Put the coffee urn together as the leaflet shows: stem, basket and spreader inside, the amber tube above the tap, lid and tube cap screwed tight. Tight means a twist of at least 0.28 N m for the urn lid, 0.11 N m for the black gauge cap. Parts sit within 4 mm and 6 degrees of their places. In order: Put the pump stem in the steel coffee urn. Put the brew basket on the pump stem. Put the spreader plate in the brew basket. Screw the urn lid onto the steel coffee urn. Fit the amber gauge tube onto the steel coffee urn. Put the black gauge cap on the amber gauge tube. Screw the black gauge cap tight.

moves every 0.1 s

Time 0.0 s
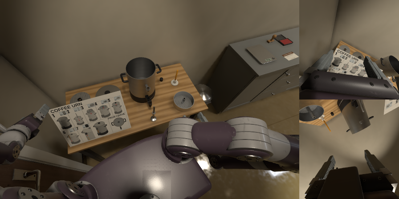C559 R552666328465506593410470468094e598599268 L378637315473554579584474547094e418544252

R499499500 L499500500
R499499501500500499500 L501500501500500499500
R499500501501499497500 L505501502500499497497
R498500503501497493500 L512502504501498493500
R498500505501495490497 L519503506501496489497
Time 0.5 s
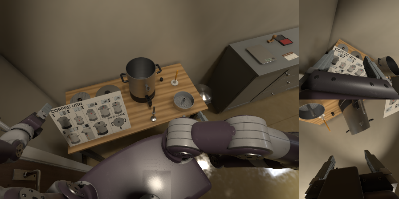C559 R551666328463507593409476466094e598598270 L381638316474555579582469548091e419543253

R498501506502494487500 L525505508501495486500
R498502507502493485500 L529506509501495484497
R497501507501492484500 L531507509500494483500
R497501506501492483497 L532508509500494483497
R497502506501492484500 L533509509500494483500
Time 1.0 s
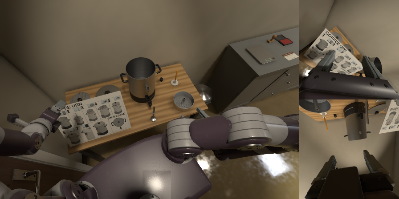C559 R550667332454516587412503453088e598592280 L397641320482561577563447556082e425542256

R496502507501491484500 L533509509499494483497
R497502507501491484500 L533510509499494483500
R497502506501491485497 L533510509499493483497
R497503506500490485500 L533510509498493483500
R498503506500490484500 L534510509497493483497
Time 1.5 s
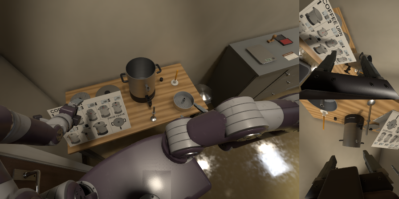C559 R549669336445532577429531437085e595584291 L418647326493568573532432566073e430543262

R498503505500491484500 L534511509497493483500
R498503505500491484496 L534511509496493483497
R498503506500491485500 L534510509496492484500
R498503506500491485500 L534510508496492484497
R498503505500490484500 L534511508495491484500
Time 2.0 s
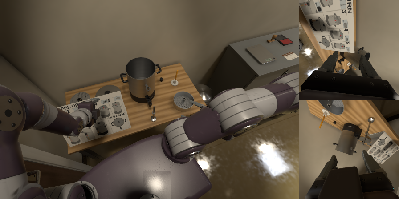C559 R548671339444546569450548428081e589576301 L435653330502573568503432573067e437545269

R499503505500490484497 L533511508494491485497
R499503506500491485500 L533511508495491485500
R499503506500491485500 L533511509495490486497
R499503505500490484500 L533511508493490486500
R499503505500490484497 L533511508493490486497
